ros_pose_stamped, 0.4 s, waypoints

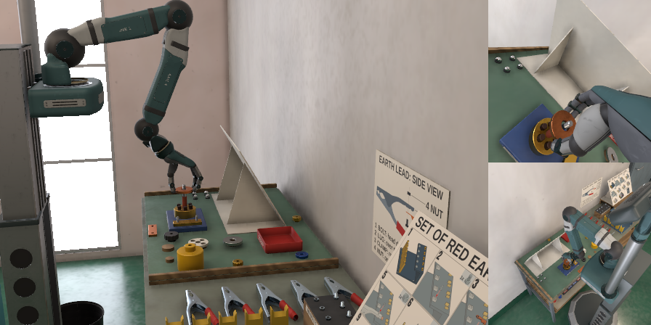R 392 46 123, 0 0 -100, 100 9 0, 51, tips 15 13 125, 24 79 125, 6 79 125. Base. Camera 236 -1801 685, 18 95 -25, 98 -19 -1
pose: {position: {x: 0.3923, y: 0.0459, z: 0.1226}, orientation: {x: -0.675, y: -0.738, z: 0.000, w: 0.001}}
gripper: {position: 0.0512}
thumb: {thumb_x: 0.0154, thumb_y: 0.0126, thumb_z: 0.1246}
index: {index_x: 0.0238, index_y: 0.0789, index_z: 0.1255}
middle: {middle_x: 0.0063, middle_y: 0.0787, middle_z: 0.1254}
base: {forward: 0.0000, left: 0.0000, turn_left: 0.000}

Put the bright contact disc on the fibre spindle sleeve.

pose: {position: {x: 0.3920, y: 0.0457, z: 0.1042}, orientation: {x: -0.675, y: -0.738, z: 0.001, w: 0.000}}
gripper: {position: 0.0363}
thumb: {thumb_x: 0.0162, thumb_y: 0.0295, thumb_z: 0.1226}
index: {index_x: 0.0229, index_y: 0.0706, index_z: 0.1246}
middle: {middle_x: 0.0062, middle_y: 0.0694, middle_z: 0.1235}
